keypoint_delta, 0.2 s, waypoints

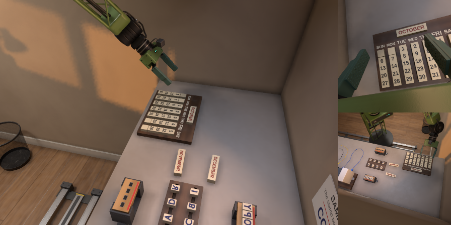R 10 524 872, 69 70 -16, -23 0 -97, 104. Base. Camera 702, 0 64 77, 100 0 0

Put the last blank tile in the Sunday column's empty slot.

done
